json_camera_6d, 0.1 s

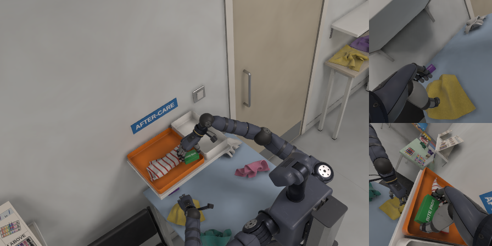R 30 170 1747, 5 69 72, -89 36 -29, 73, tips 15 3 125, 21 91 126, 4 93 125, -12 92 122, -27 89 109. L 27 456 1871, 5 50 87, 35 80 -48, 57, tips 15 -11 124, 21 -83 125, 4 -83 125, -13 -84 122, -28 -86 109. Base. Camera 1763, -13 -69 -71
{"right": {"position": [0.030, 0.170, 1.747], "rotation": [0.463, 0.627, -0.627, -0.885, 0.363, -0.291], "gripper": 0.073, "thumb": [0.015, 0.003, 0.125], "index": [0.021, 0.091, 0.126], "middle": [0.004, 0.093, 0.125], "ring": [-0.012, 0.092, 0.122], "little": [-0.027, 0.089, 0.109]}, "left": {"position": [0.027, 0.456, 1.871], "rotation": [0.935, -0.327, 0.138, 0.352, 0.803, -0.480], "gripper": 0.057, "thumb": [0.015, -0.011, 0.124], "index": [0.021, -0.083, 0.125], "middle": [0.004, -0.083, 0.125], "ring": [-0.013, -0.084, 0.122], "little": [-0.028, -0.086, 0.109]}, "base": [0.000, 0.000, 0.000]}

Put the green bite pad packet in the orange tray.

{"right": {"position": [0.029, 0.174, 1.752], "rotation": [0.489, 0.631, -0.602, -0.871, 0.387, -0.301], "gripper": 0.059, "thumb": [0.016, 0.031, 0.123], "index": [0.020, 0.074, 0.126], "middle": [0.004, 0.086, 0.125], "ring": [-0.012, 0.087, 0.122], "little": [-0.028, 0.090, 0.109]}, "left": {"position": [0.023, 0.455, 1.888], "rotation": [0.923, -0.347, 0.164, 0.383, 0.802, -0.458], "gripper": 0.059, "thumb": [0.015, -0.010, 0.124], "index": [0.021, -0.083, 0.125], "middle": [0.004, -0.083, 0.125], "ring": [-0.013, -0.084, 0.122], "little": [-0.027, -0.086, 0.109]}, "base": [0.000, 0.000, 0.000]}
